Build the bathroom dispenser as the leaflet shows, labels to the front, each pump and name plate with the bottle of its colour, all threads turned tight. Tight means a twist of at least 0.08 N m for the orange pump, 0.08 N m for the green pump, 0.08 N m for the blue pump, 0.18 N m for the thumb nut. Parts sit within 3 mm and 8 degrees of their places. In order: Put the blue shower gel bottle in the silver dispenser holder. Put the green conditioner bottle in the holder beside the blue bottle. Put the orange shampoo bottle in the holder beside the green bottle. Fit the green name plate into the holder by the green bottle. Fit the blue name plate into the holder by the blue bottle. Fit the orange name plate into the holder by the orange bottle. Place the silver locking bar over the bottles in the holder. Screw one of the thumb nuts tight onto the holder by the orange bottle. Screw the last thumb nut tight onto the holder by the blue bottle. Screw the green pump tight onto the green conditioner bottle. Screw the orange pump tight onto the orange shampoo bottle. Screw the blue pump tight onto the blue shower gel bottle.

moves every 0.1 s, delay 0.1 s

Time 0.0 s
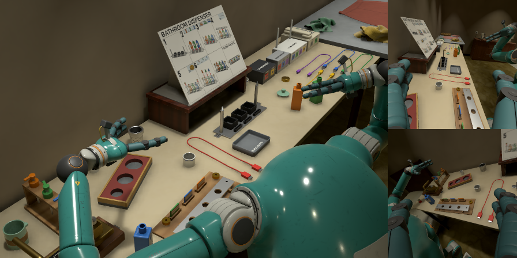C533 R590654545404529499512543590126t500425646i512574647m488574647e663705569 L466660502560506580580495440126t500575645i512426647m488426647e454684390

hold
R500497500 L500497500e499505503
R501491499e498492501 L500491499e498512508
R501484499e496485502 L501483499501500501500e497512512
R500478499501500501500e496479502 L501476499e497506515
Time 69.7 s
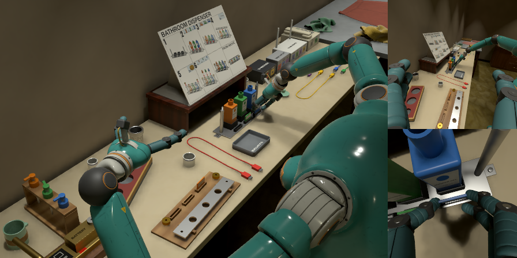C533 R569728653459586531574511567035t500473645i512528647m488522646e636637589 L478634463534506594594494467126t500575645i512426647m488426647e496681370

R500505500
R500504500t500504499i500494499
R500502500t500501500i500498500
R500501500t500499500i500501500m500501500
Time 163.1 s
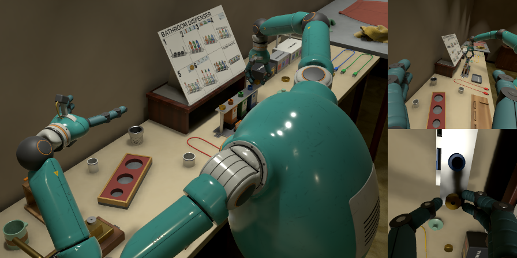C533 R568706673500600500407500537030t500476645i512523646m488523647e605625612 L440634489533506594594494467126t500575645i512426647m488426647e459681396

R500500501500445499500
R500500501500445499500e499500500
R500500501499445499500
R499499501499444500500
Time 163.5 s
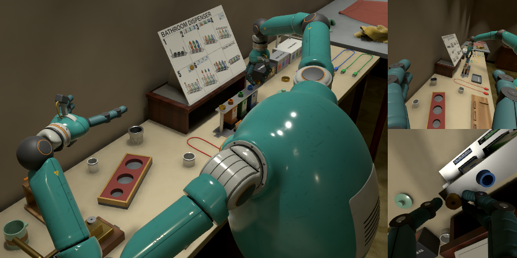C533 R568706673500600500410500457031t500476646i512523646m488523647e606626612 L440633489533506594594495467126t500575645i512426647m488426647e459681396

R500500500499444500500
R500500500499445499500
R499500500499445499500
R499500501499445500500
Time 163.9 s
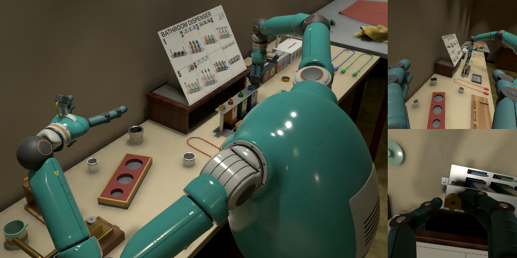C533 R568706673500600500471500404031t500476646i512524646m488523647e606627613 L440634489533506594594494467126t500575645i512426647m488426647e459681396

R499500501500445500500e500499501
R499500500500444499500
R499500499499444499500
R499501499499445499500
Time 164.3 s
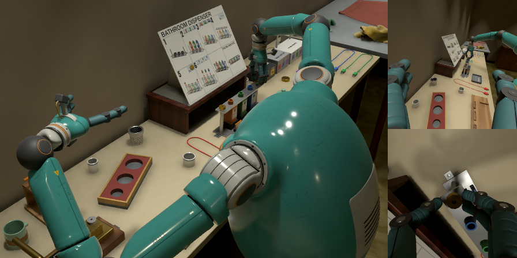C533 R567706674500600500552500414031t500476646i512524646m488523647e606627613 L440633489533506594594495467126t500575645i512426647m488426647e460681396

R499500499499445500500
R500500499499445500500
R501500499499445500500
R500500499499444500500e501498500
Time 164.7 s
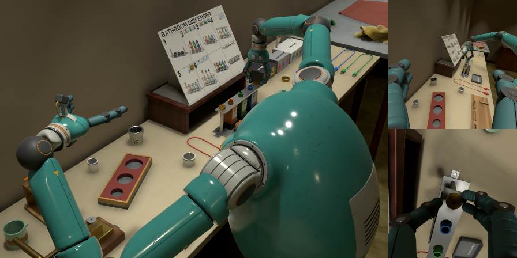C533 R567706673500600500598500480031t500476646i512524646m488523647e607628613 L440634489533506594594494467126t500575645i512426647m488426647e460681396

R500500499500457500500t500505500i500495500m500495500
R499499500500479500500
Rt500505500i500495500m500495500
Rt500505500i500495500m500495500
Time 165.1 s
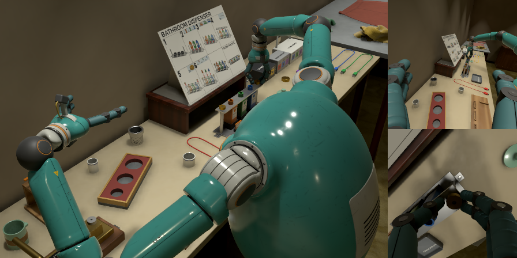C533 R567706673500600500596500530023t500480645i512520647m488519647e607628613 L440634489533506594594494467126t500575645i512426647m488426647e459681396

Rt500505500i500495500m500499500
Rt500501500i500499500m500499500
Rt500510496i500493497m500492497
Rt500519491i500485494m500484494
Rt500525487i500480491m500479491
R500500500
R500500500500512500500t500524488i500480492m500479492
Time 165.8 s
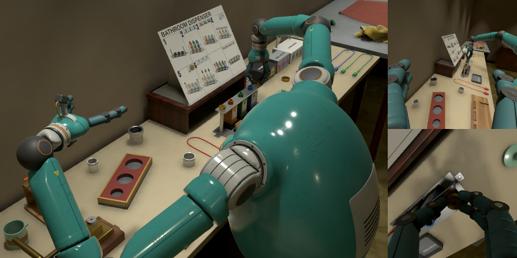C533 R567706673500600500596500529016t500484645i512517646m488517646e607628613 L440634489533506594594494467126t500575645i512426647m488426647e459681396

R500500500501534500500m500479491
R500500500501550500500i500481492
R500500500501555501500
R500500500501555501500
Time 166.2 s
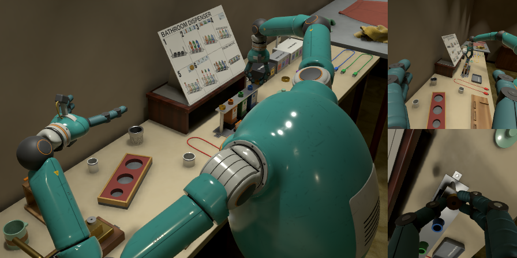C533 R567706673500600500599500486015t500484645i512515646m488517646e607628613 L440633490533506594594495467126t500575645i512426647m488426647e459681396

R500499500500555501500e498496500
R500499500500556501500
R500500500501556500500
R500499500501555500500
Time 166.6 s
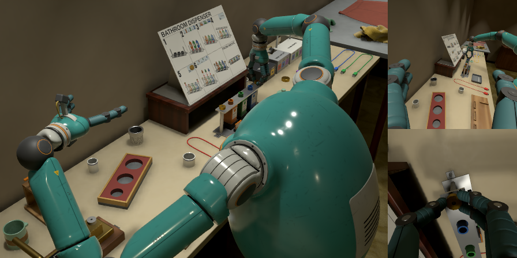C533 R568706674500600500556500417015t500484645i512515646m488517646e606627613 L440633490533506594594495467126t500575645i512426647m488426647e460681396

R500499500501555501500
R500500500501556501500
R500499499501556501500e498496499 Le499500500
R499499499501555500500
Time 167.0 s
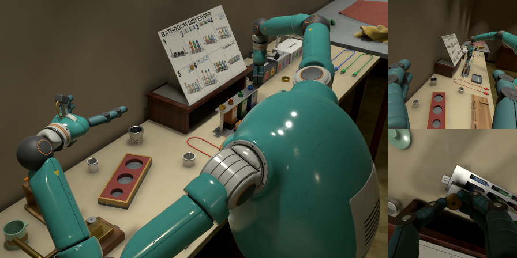C533 R568706674500600500477500403015t500484645i512515646m488517646e606627613 L440634489533506594594495467126t500575645i512426647m488426647e460681396

R499499499501555500500
R499499500501555501500i500483493
R499499500501556501500
R499499500501556501500
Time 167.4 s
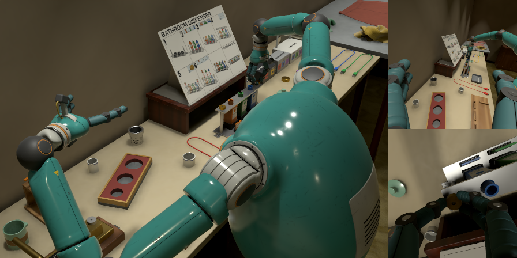C533 R568706673500600500418500442015t500484645i512515646m488517646e606626612 L440633489533506594594495467126t500575645i512426647m488426647e459681396

R500500501501555500500e497497500
R500499502501555500500 Le500502502
R501499503501556501500
R502500503501544501500e498498500
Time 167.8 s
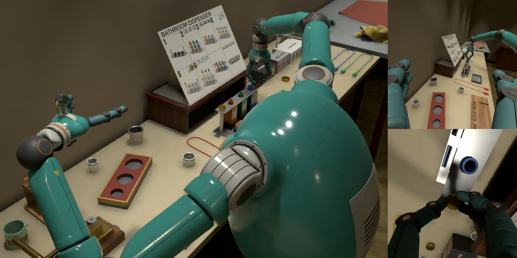C533 R568706673500600500405500531013t500484645i512513645m488516646e605625612 L440633489533506594594495467126t500575645i512426647m488426647e460681396

R502499504501522500500i500486494m500480492
hold
hold
hold
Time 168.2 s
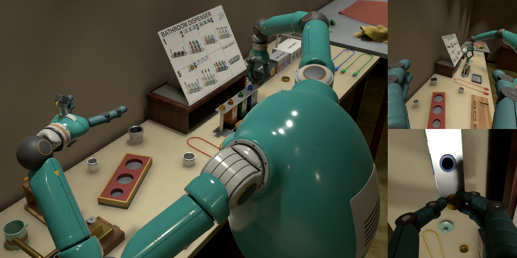C533 R568706673500600499424500565013t500484645i512513645m488516646e605624612 L440634489533506594594495467126t500575645i512426647m488426647e460681396

R502500503t500513494i500493497m500490496 L497501502495498499500t500492500i500509500m500509500
R501500502t500501500i500499500m500500501 L494503504489495498500t500488500i500512500m500512500
Rt500499500i500502500m500502500 L491505506483490498500t500489500i500511500m500511500
Rt500498500i500503500m500503500 L489507507479485497500t500491500i500511500m500511500
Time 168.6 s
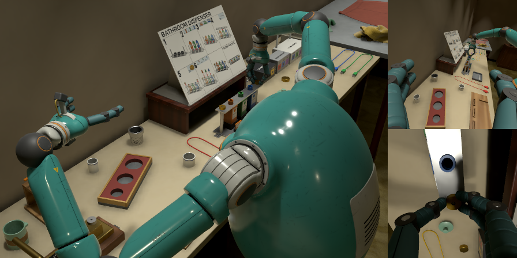C533 R568706673500600500424500565015t500482645i512513645m488516646e605624612 L439634490530513594595491471116t500568646i512434647m488434647e459677394

R502500501500501500500t500498499i500504500m500504499 L487508508476481495500t500493500i500511500m500511500
Rt500495499i500507500m500505500 L486509508476478493500t500494500i500511500m500511500
Rt500494500i500509501 L486510508478476490500t500494500i500511500m500511500
Rt500496501i500508501m500503501 L485512509481475488500t500494500i500511500m500511500
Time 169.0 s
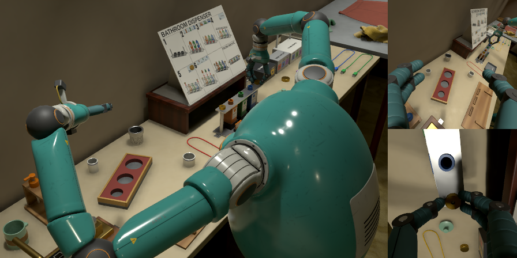C533 R568706673500600500425500566023t500479645i512518646m488520646e605624612 L433639493508544590598478502093t500557646i512448647m488448647e458654386

Ri500504501 L484512508485474488500t500493500i500511500m500511500
Ri500501500 L484512506488473488500t500492500i500511500m500511500e493475513
Ri500499500m500501500 L484513505489472486500t500491500i500512500m500512500e484496520
Re498499500 L483515507491471485500t500491500i500505500m500505500
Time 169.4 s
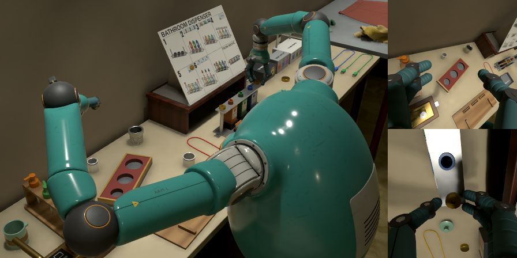C533 R568706673500600500425500566032t500475646i512525647m488523647e605624612 L425644496486565575583467545072t500549646i512461647m488461647e458634388

L482513507493470485500t500491500i500505500m500505500
R500499501 L483516506494470485500t500490500i500504500m500504500
R500492500 L484519506496470484500t500499499i500502499m500502499
R499480500t500498500i500502500m500503500 L483517505497470485500t500490498i500510498m500510498
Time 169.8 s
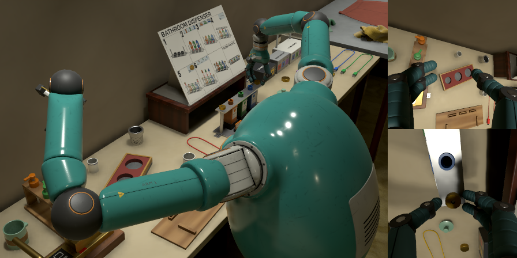C533 R568706673500600500425500566032t500475646i512524647m488523647e605624612 L418652499474578557547459578053t500538646i512468647m488468647e450636399

R494474500503493500500t500491500i500509500m500510500 L483518504497469485500t500495500i500501500m500501500
R487473500505484499500m500509500 L484519504498469485500t500490498i500506499m500506499
R477473499508474498500 L484520504499469486500t500499501i500497501m500497501
R468472497511467496500 L484521503499469486500
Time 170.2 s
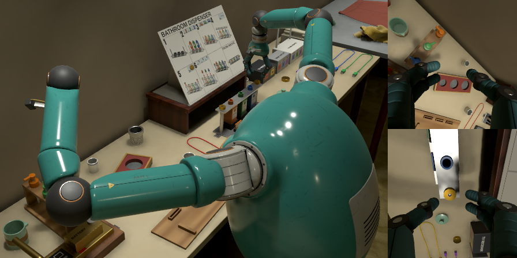C533 R566696673500600504418498557045t500468646i512530647m488531647e607621611 L410660500471587540497457590040t500530645i512473646m488473646e444639410

R465473495512462495500 L485521502499469486500t500502501
R466476492511460494500 L485521501499469487500i500498500m500498500
R468479490510460492500 L485522501499469487500
R469481489510460491500e496491498 L485523500498469487500
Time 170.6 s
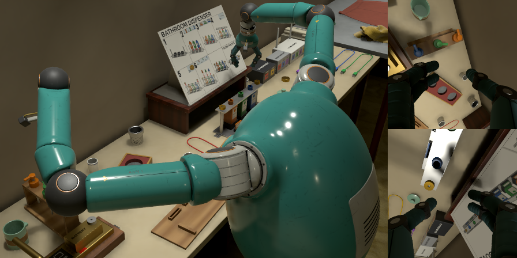C533 R552684671500598522400499505050t500466646i512533647m488533647e608618609 L404669501474593525448465578043t500531646i512471647m488471647e441643420

R471484487509459490500 L485523499498469487500
R473485486508459488500 L486524499497469488500
R475487486508460487500 L487526498496469488500
R476488486507460487500 L487525498496469488500
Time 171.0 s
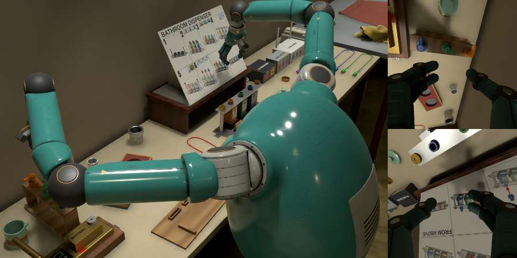C533 R539676666497594535417517447050t500466646i512533647m488533647e606614609 L397680500485598512413481545044t500531646i512470647m488470647e439646430

R477489485507459486500 L489524497496472490500
R478490485507459485500e494494499 L491523497496476492500
R480491485507460485500e496493498 L494520498496484495500
R481492485508460485500e496495499 L498517499498492498500
